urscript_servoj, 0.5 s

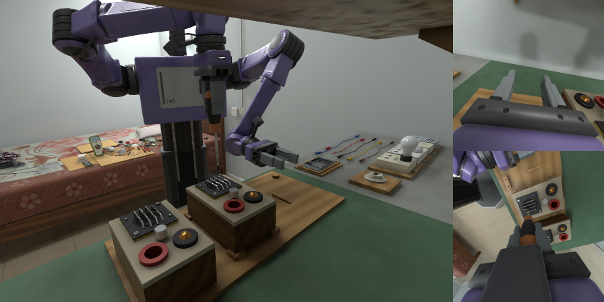R joints 113 13 83 78 -30 -114 0, 507 4 1108, 0 0 -100, 98 20 0, 30. L joints 111 13 27 122 -113 -132 23, 524 203 948, 94 35 -6, 35 -94 0, 54. Torso joints 760. Camera 1036 -143 1184, -90 30 -32, 32 95 -4
servoj([1.9795, 0.2335, 1.4450, 1.3657, -0.5218, -1.9860, 0.0002]) # right
rq_move(175) # right
servoj([1.9333, 0.2184, 0.4699, 2.1302, -1.9722, -2.3017, 0.4081]) # left
rq_move(109) # left
set_torso([0.760])

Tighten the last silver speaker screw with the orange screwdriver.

servoj([1.9337, 0.2466, 1.4725, 1.5264, -0.6000, -1.9216, -0.0729]) # right
rq_move(254) # right
servoj([1.9323, 0.2177, 0.4703, 2.1292, -1.9718, -2.3017, 0.4079]) # left
